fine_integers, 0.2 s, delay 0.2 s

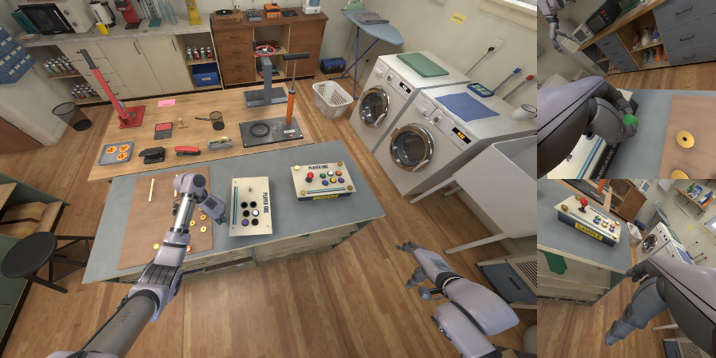R 399 -420 194, 0 0 -100, 100 0 0, 96, tips 15 -12 123, 26 105 124, 5 106 125, -16 106 122, -40 102 103. L 456 291 91, 0 0 -100, 36 93 0, 16, tips 15 -30 124, 22 -62 125, 5 -61 125, -12 -43 56, -28 -40 51. Base. Head 11 57. Camera 228 14 855, 53 11 -84, 20 -98 0
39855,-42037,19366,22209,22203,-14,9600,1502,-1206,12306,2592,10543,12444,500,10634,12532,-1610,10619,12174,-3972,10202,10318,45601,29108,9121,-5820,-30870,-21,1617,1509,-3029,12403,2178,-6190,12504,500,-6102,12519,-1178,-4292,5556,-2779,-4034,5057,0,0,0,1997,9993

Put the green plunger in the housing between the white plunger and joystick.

39836,-42050,19368,22221,22216,4,9600,1499,-1201,12307,2592,10539,12445,500,10631,12533,-1610,10615,12175,-3972,10200,10320,52306,21321,10103,-4295,-31155,-37,172,1685,-4561,11952,2077,-5440,12283,500,-5355,12207,-1161,-4240,5605,-2737,-3959,5125,-2,1,-1,1974,9998
